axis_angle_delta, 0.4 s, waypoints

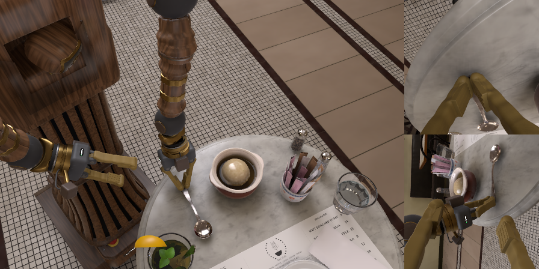R 392 -8 159, 54 70 -47, -29 -37 -88, 71. L 444 119 16, 31 -10 -95, 31 95 0, 0. Camera 788 -149 863, -42 40 -82, 66 75 3

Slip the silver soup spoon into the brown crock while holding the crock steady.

right position: 0.1 0.0 0.0
left position: 0.4 -0.1 0.7; gripper: 2.6
